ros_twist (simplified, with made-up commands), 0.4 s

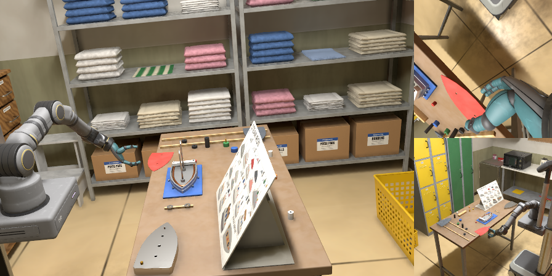R 348 481 37, 100 -1 0, 0 0 -100, 62, tips 13 3 104, 18 76 105, 4 80 105. Base. Camera 675 -1183 728, -1 93 -36, 100 -3 -9

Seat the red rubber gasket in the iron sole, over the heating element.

twist: {linear: {x: 0.039, y: 0.001, z: -0.061}, angular: {x: 0.00, y: 0.00, z: 0.00}}
gripper: {position: 0.032}
thumb: {thumb_x: 0.000, thumb_y: 0.021, thumb_z: 0.000}
index: {index_x: 0.000, index_y: -0.028, index_z: 0.000}
middle: {middle_x: 0.000, middle_y: -0.037, middle_z: 0.000}
cmd_vel: {linear: {x: 0.000, y: 0.000}, angular: {z: 0.000}}
